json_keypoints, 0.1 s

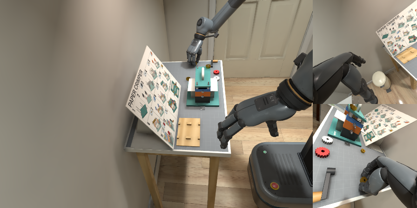R 589 -380 819, 1 2 -100, 63 78 2, 17, tips 17 31 123, 25 64 125, 6 65 125, -13 41 64. L 478 427 1159, 0 0 -100, -100 -1 0, 96, tips 17 13 122, 29 -106 123, 6 -107 125, -18 -107 121. Base. Camera 604 778 1609, 17 -70 -69, -99 -10 -14
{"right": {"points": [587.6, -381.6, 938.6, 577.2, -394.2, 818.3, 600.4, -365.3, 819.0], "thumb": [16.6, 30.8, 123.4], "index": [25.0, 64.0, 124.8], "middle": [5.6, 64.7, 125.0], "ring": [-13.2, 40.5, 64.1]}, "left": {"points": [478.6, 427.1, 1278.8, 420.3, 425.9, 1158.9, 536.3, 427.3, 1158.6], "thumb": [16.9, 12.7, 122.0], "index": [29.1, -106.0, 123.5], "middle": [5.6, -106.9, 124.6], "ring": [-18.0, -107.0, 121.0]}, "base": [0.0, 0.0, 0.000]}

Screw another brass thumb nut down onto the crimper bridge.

{"right": {"points": [588.1, -381.2, 966.1, 582.8, -388.5, 845.9, 595.6, -370.1, 846.3], "thumb": [17.6, 39.9, 121.1], "index": [25.0, 59.9, 123.9], "middle": [5.6, 59.7, 123.4], "ring": [-13.2, 40.6, 61.1]}, "left": {"points": [478.4, 427.4, 1278.7, 420.3, 426.1, 1158.8, 536.3, 427.5, 1158.7]}, "base": [-0.1, 0.0, 0.000]}
